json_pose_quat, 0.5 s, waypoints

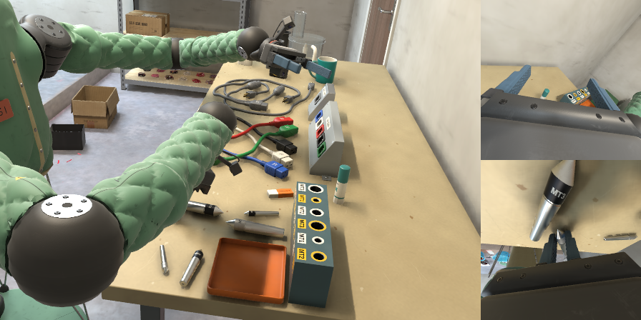R 539 -31 23, -32 -24 -92, 59 -81 0, 17. L 777 257 279, 79 -61 -7, -58 -77 25, 110. Camera 804 -844 593, -14 88 -46, 98 20 7
{"right": {"position": [0.539, -0.031, 0.023], "rotation": [0.064, 0.931, 0.301, -0.194], "gripper": 0.017}, "left": {"position": [0.777, 0.257, 0.279], "rotation": [0.301, 0.716, -0.150, 0.612], "gripper": 0.110}}

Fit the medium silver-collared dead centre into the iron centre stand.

{"right": {"position": [0.574, -0.036, 0.121], "rotation": [0.023, 0.954, 0.297, -0.047], "gripper": 0.000}, "left": {"position": [0.776, 0.257, 0.279], "rotation": [0.300, 0.716, -0.150, 0.612]}}
